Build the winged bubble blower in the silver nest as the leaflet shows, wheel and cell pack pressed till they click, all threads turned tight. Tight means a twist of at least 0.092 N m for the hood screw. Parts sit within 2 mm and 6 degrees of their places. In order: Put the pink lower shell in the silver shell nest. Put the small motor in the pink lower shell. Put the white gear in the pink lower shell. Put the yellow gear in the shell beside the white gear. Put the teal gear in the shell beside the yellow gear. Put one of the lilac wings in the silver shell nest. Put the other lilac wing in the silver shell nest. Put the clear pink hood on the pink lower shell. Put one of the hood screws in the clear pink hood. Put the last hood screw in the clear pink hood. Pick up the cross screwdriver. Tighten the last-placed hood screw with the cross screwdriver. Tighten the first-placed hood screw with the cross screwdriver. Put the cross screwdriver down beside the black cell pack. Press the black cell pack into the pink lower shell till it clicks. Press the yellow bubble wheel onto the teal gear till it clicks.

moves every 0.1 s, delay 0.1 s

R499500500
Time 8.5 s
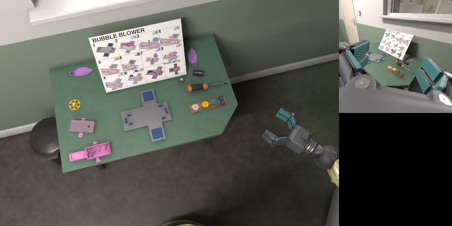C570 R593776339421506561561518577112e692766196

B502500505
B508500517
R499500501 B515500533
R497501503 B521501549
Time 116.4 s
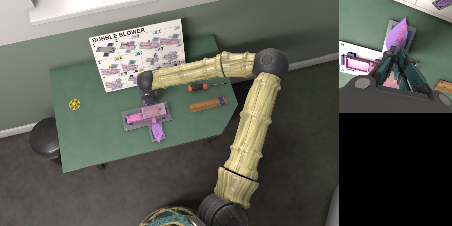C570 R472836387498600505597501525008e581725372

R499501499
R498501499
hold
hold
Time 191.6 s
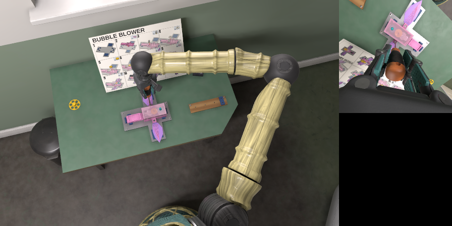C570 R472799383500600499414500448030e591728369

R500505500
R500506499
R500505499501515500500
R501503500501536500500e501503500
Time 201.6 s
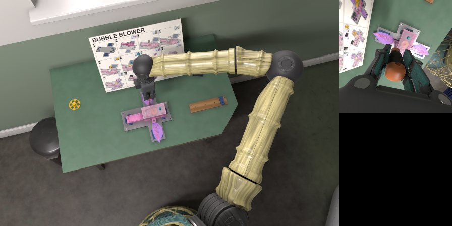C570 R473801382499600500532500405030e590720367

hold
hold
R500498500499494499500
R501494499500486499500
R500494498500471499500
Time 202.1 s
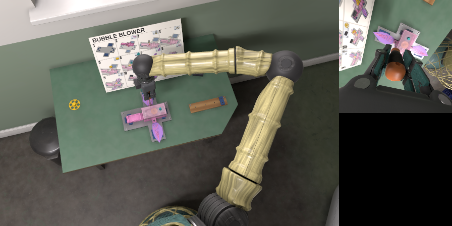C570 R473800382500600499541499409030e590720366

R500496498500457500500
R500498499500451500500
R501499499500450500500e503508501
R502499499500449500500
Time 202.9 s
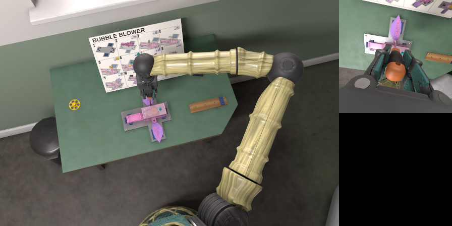C570 R474800382500600499595500530030e592723367

R500499501501449500500
R500500502500449500500
R500500501500449500500
R500499501500449500500
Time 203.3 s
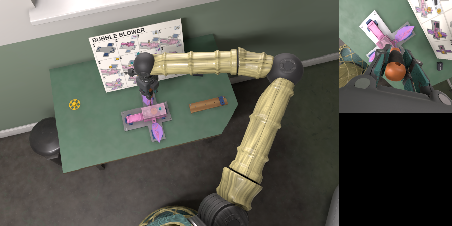C570 R474800383500600499548501588030e592725367

R500499501500450500500e500506501
R499499502500449500500
R498500502500449500500
R498499501500449500500
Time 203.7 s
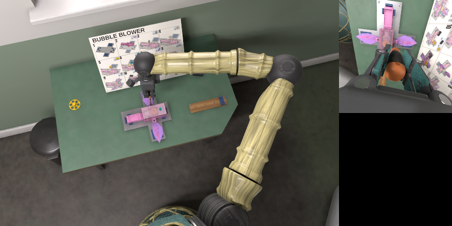C570 R474800384500600499474501597030e592727367

R498499500501449500500
R497499500501450500500e499505502
R497499500500450500500
R498500500500449499500
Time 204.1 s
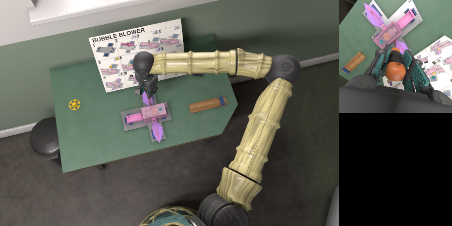C570 R473800384500600499414500552030e592728368

R498499499500449500500
R498499498500449500500
R498500498500450500500e500504501
R498500498500450500500
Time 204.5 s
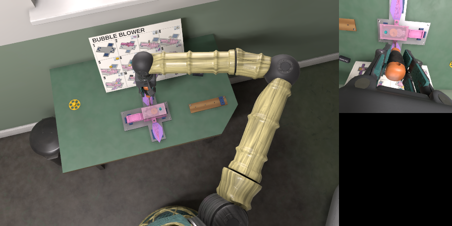C570 R472799383500600499402500478030e591729369

R499500499500465500500
R499499499500485500500
hold
hold
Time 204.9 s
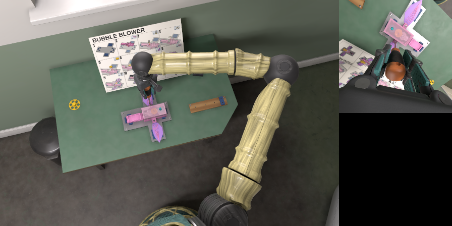C570 R472800383500600499414499449030e591730369

R500501500
R500503500
R500505500501500500500
R500505499501503500500
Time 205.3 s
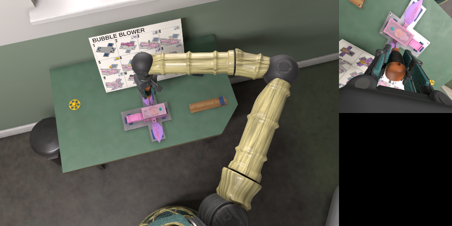C570 R472801383500600499414500449030e591730369

R500503500501521500500
R501503501500541500500e501502500
R502503501500550500500
R502502500500552500500
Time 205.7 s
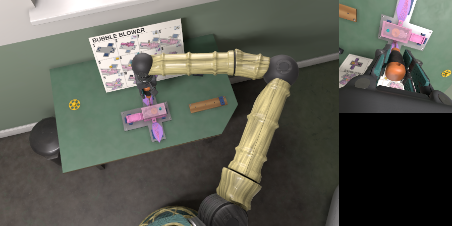C570 R473801384500600500400500496030e591730369

R502503500500552500500
R502503500500552500500
R502503499500553500500e502499499
R501503499500553500500
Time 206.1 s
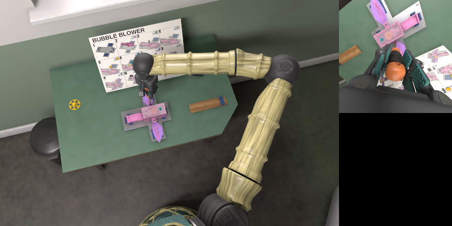C570 R473801384500600500426500567030e592729368

R501503499500552500500
R501503499500552500500
R501503499500552500500e501501500
R501503499500552500500
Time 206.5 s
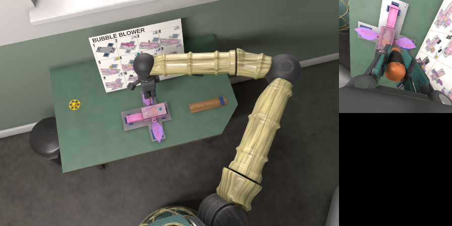C570 R474801383500600499494501600030e592727368

R501503499500553501500
R500503498501553500500
R500503498501552500500
R499503498501552500500e499499500
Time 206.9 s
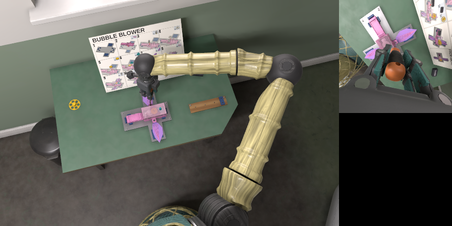C570 R474802382500600499566501575030e592726367

R500503499501552500500
R500503499501552500500
R499503499501553500500
R499503499501553499500
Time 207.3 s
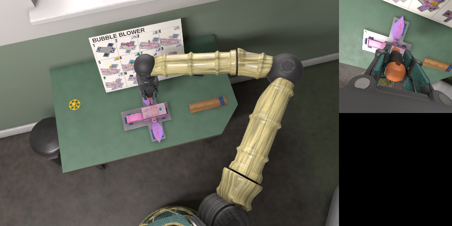C570 R474802382499600499600501506030e592724367

R499503499501552499500e498496500
R499503499501552499500
R499503500500552499500
R499503500500552499500
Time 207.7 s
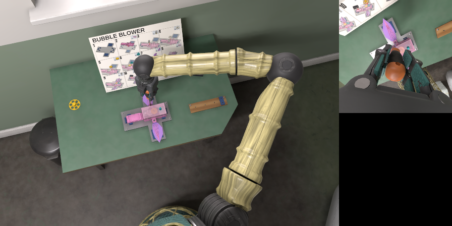C570 R473802382499600499576500435030e591722367

R499503500500552499500e496497501
R500503499500537499500
R500503500500516499500
hold
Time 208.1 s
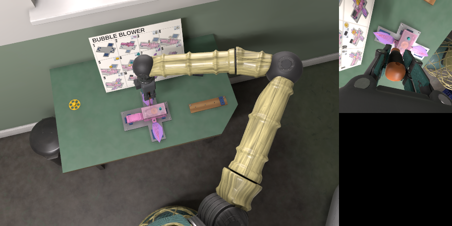C570 R473802382499600500533500405030e590721367

hold
R501498499500495499500
R501495499500486499500
R501494498500471499500
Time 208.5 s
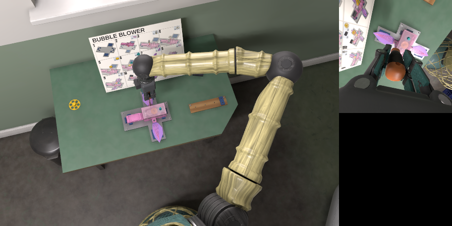C570 R473801382500600499541499409030e590721367

R500495498500457499500
R500498498500451500500
R501500499500450500500e502508501
R502500500500449500500
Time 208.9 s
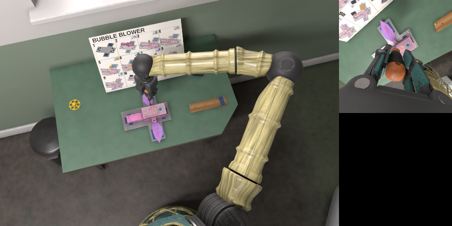C570 R473800381500600499590499456030e591722367

R502499501500449500500
R501499500500450500500
R501499500500450500500
R501500501500449500500e502507501
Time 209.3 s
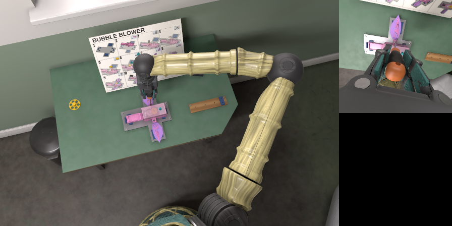C570 R474800382500600499595500530030e592724367

R501500501500449500500
R500500501500449500500
R499499501500449500500
R499499501501450500500
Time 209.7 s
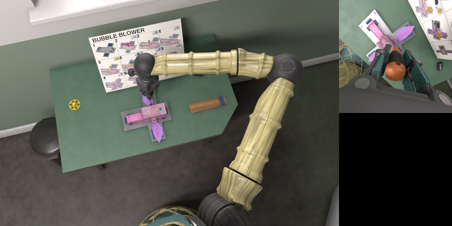C570 R474800383500600499548501588030e592726367

R500499502501450500500e500507501
R500500502500449499500
R499500502500449499500
R497499501500449500500
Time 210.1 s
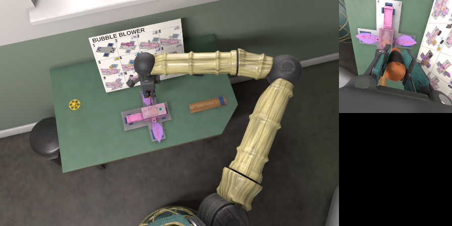C570 R474800384500600500474500596030e592728368

R497499500500449500500
R498500500500450500500e498506502
R498500500500450499500
R498499500500449499500
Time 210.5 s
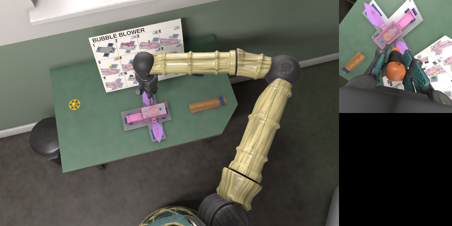C570 R473800384500600500415500552030e592729368

R498499499500449500500
R498499498500450500500
R498500498500449500500
R498500498500450500500e499505501
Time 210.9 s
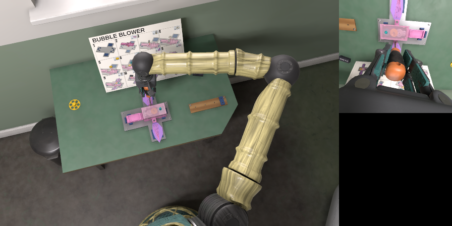C570 R473800384500600500402500478030e591730369

R498499498500465500500
R499499499500485500500
hold
hold
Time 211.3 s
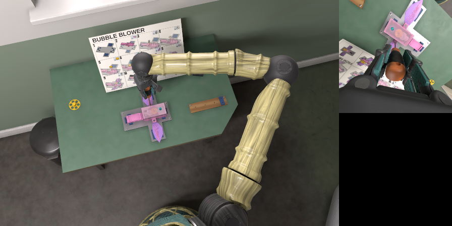C570 R472800383500600499414500448030e591731369

R500501499
R500502499
R500504500
R500505500500503500500
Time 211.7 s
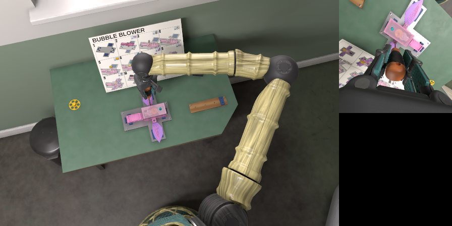C570 R472801383500600500414500448030e591731369

R500504500500521500500
R500503501501541500500
R501503501500550500500
R502502501500552500500e500502500
